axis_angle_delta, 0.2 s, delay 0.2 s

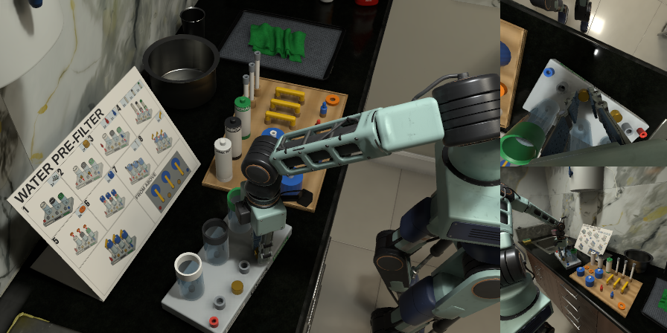R 459 228 60, 0 0 -100, -50 87 0, 24. Base. Camera 370 883 1082, 11 -65 -75, -98 -17 0

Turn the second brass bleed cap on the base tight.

position: -0.1 0.0 0.1; rotation: -0.14 0.54 0.83 0.1; gripper: 3.4
base: 0.0 0.0 0.0
